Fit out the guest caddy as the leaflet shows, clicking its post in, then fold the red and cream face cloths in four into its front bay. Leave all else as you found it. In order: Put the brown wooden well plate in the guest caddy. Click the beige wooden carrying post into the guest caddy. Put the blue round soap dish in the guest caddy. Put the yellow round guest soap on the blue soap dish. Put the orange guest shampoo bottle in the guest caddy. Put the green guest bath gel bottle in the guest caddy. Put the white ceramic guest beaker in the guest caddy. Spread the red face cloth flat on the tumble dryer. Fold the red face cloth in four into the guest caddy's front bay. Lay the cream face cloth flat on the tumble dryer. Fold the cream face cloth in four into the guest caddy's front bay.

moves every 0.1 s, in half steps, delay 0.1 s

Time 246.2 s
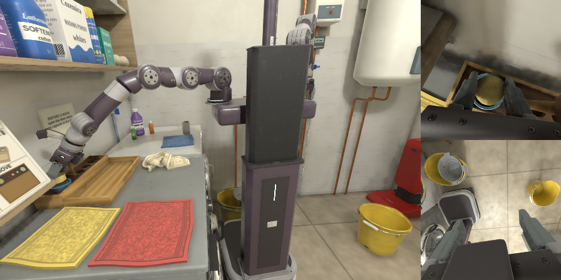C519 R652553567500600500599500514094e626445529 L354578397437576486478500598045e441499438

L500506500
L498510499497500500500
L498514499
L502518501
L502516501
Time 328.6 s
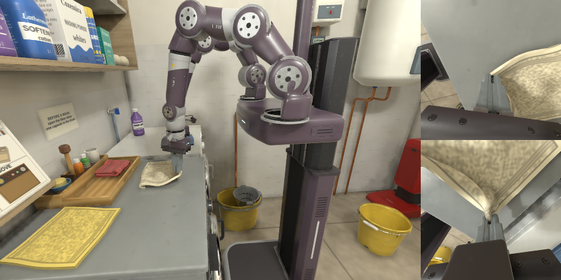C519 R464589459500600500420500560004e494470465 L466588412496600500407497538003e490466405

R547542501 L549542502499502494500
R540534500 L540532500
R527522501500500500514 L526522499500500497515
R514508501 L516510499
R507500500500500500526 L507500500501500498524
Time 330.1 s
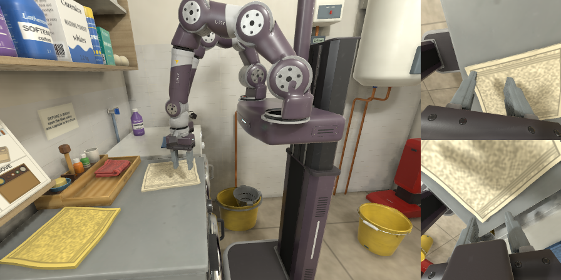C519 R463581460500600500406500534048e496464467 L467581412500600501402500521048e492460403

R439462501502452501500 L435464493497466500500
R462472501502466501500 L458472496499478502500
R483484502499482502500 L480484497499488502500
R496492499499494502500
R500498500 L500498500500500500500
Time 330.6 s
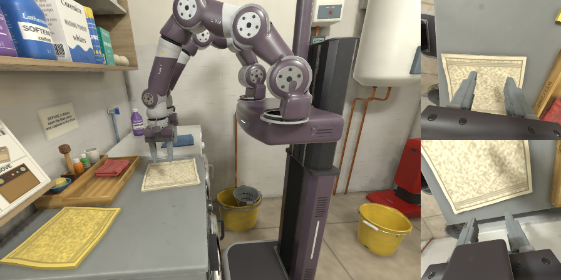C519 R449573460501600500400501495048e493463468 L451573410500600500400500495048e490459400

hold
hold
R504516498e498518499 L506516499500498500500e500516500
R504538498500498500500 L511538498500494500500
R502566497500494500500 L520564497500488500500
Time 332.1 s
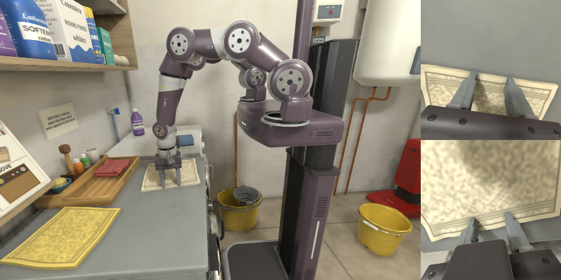C519 R449601459500600500401500489048e484484465 L456600409499600500401499483048e482479403

R500510500500500500490 L501508498500500500490
R503510500500500500490 L503508500
R503510500 L503508500498500499497
R503510500500500500503
R503510500501500498490 L501508498500500500490
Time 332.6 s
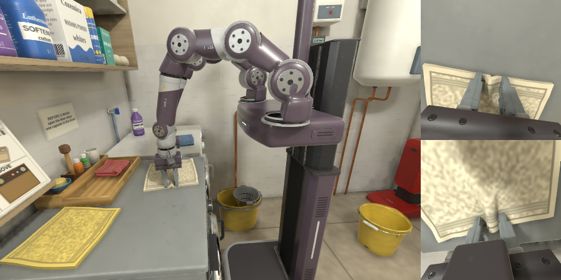C519 R448601459500600500401500489030e484484466 L456600409500600500402500483031e482479403

R506510499501500498490 L503508500500500500490
R504510498500502500490 L502508501500500500490
R504510498500500500490 L502508501500500500490
R505510496500500500490 L502508501500500500494
R504510498500500500494 L502508501500500500494
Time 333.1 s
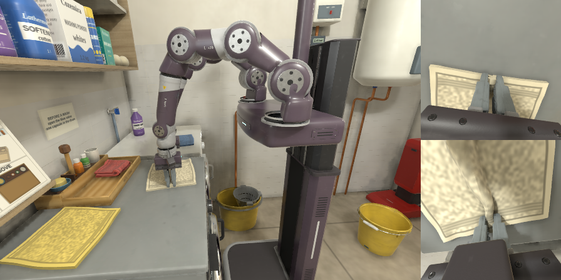C519 R448601459499600500401500490012e484484465 L456600410499600500402499483012e482479403

R504510498500500497494
R504510498500500497494
R503510500500500500495
R504510498500500500495
R504510498500500500495
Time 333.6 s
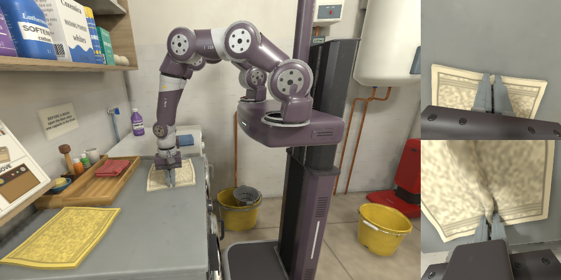C519 R448601459499600500401500490009e484484465 L456600410499600500402499483007e483479403

hold
hold
R504494501 L502492501
R504474501 L502474501
R502446501 L501444498
R503418500 L502418497500500500490
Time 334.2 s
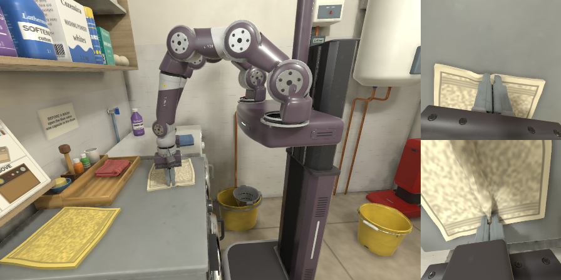C519 R448599459500600500401500490005e485482465 L456598410499600500402499483005e483477403

R504406501 L504406498
R503404500 L502406497
R493410500 L495412496
R481422498 L481422495
R459450494 L458450493
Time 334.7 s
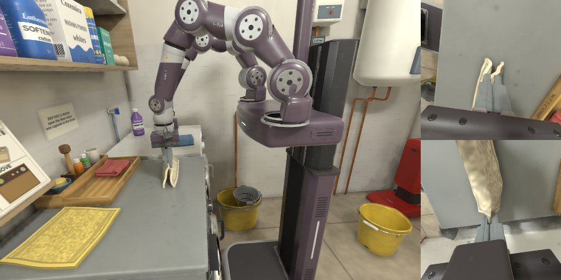C519 R448575459499600500401499490005e493464467 L455574409499600500402499483005e493458399

R444482490 L444482490
R458516493 L459516491
R486536499 L485536496
R525544504 L525544504
R554542508 L554542508
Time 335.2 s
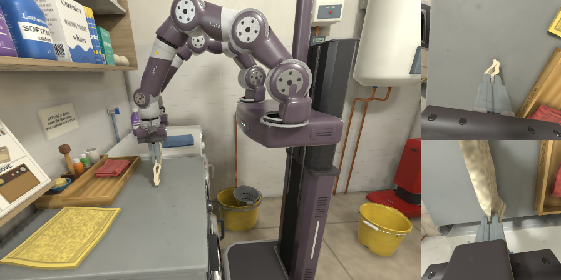C519 R439576458500600500401500490005e488469466 L446575408500600500402500483005e489463399

R567542511 L568542509
R567542511 L568540509
R566542510 L566542510
R561540509 L561540509
R558538509 L561538509
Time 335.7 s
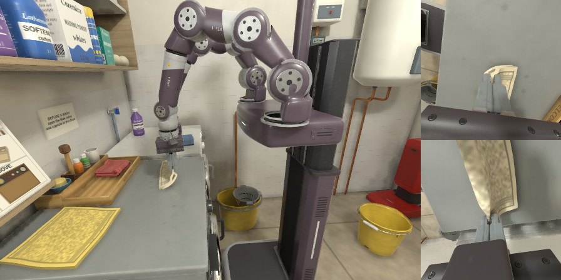C519 R455587460500600500401500490005e491470467 L462586410499600500402499483005e490466403

R557536508 L560534508
R557534508 L557534508
R552532507 L552532507
R540526508 L542524504
R529518505500500500510 L530516503501500498510
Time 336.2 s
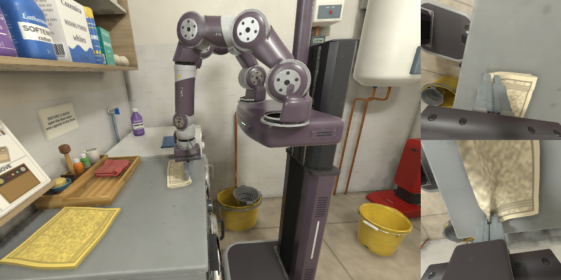C519 R469596463500600500401500490005e492474467 L476595413499600500402499483005e491471408

R516506502500500500507 L516506502500500500507
R507498500500500500509 L506500499500500500516
L501496498
R501494498 L501494498
R501484498 L502484501
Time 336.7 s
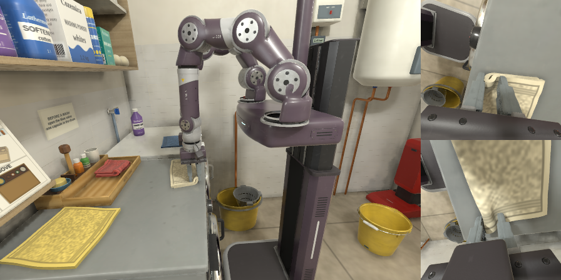C519 R472598463500600500401500490024e493474467 L479597413500600500402500483024e491471409

R502472501 L502472501
R497450508 L499456504500490500500
R491432521500498500519 L498448509500478500507
R479428544501496498500e523454535 L497456518500464500500
R466432567501496498524e520464546 L493470525500450500513
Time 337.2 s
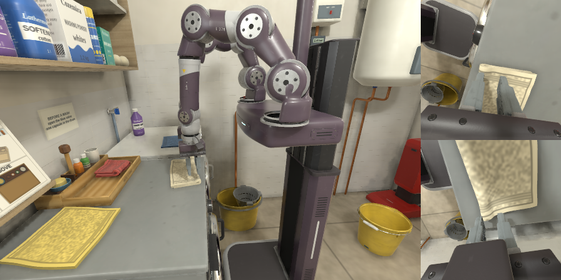C519 R471588465499600500401499489024e496466469 L479588414500600500403500475031e495464408

R458438581500496500500 L492482534498438499500
R457440586500494500500 L488484539498434499504
R457436590501494498500 L486484542500430500500
R459438587503494500500 L490484540502432501500
R465448569 L492486537502434501500
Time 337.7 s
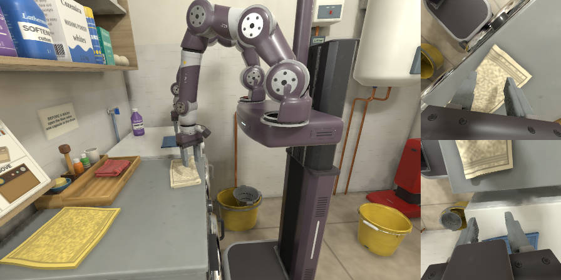C519 R460572485500600499401500485048e500458481 L476583423500600499430499429048e498461412

R479466544503498500500 L492486534502440501500
R490482523501498498500 L490486533500440500500
L489486534500438500500
L491486536502436501500
R501498498 L491486536502436501500
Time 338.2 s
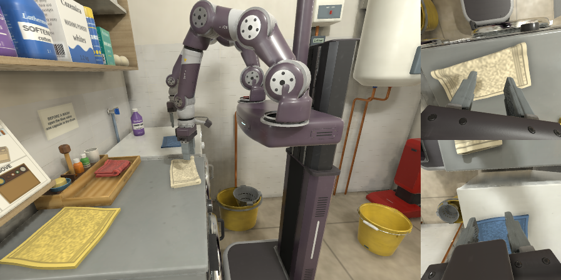C519 R455564496500600500402500482048e501456486 L473579432500600499479499402048e500460416

L492488527502450501500
L496492515501470498500
L501496506501486498500
hold
hold
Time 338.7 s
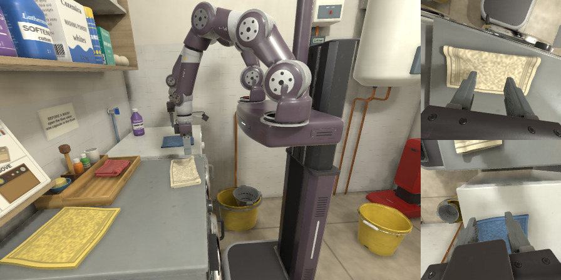C519 R455564496500600500402500482048e500456486 L471577439500600500517500401048e501461418

hold
hold
L497506498500500507500
L492516497496500515500
L489530494495500524500
L485538496497498530500
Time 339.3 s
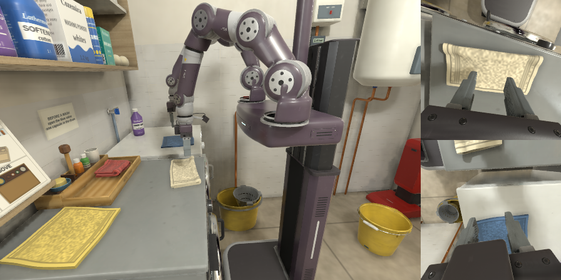C519 R455564496500600500402500482048e500456486 L469579438494600498517499401048e501463420

L486544499497498533500
L486546499496500535500
L487546497496500532500
Re500498500 L487542497497498528500e534566495
L491538498497498520500
